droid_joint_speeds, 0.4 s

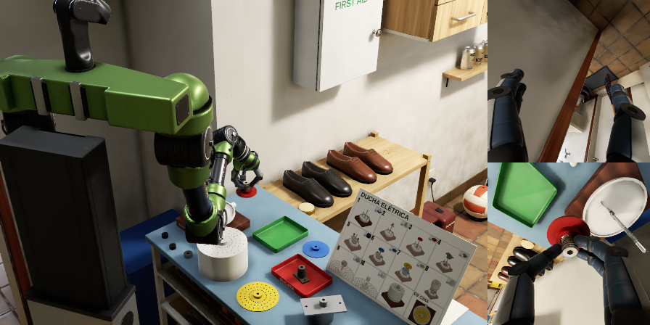R joints -11 17 100 -37 -94 -100, 627 -178 1073, 29 10 -95, -29 96 2, 18, tips 0 -18 145, 12 16 146, -12 18 147. L joints 41 36 77 -30 -114 -46, 532 686 1112, 33 34 -88, -94 6 -33, 126, tips 0 75 145, 12 -74 147, -12 -74 147. Torso joints 772. Base. Camera -994 -765 2129, 82 30 -49, 34 -94 -2

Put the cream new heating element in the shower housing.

[-0.08, 0.09, 0.16, 0.30, 0.03, -0.58, 0.97, 0.000, 0.000, 0.000, 0.000, 0.000, 0.000, 0.000, 0.000, 0.000, 0.00, 0.00, 0.00, 0.00, 0.00, 0.00, 0.00, 0.000, 0.000, 0.000, 0.000, 0.000, 0.000, 0.000, 0.000, 0.000, 0.000, 0.000, 0.000, 0.000]
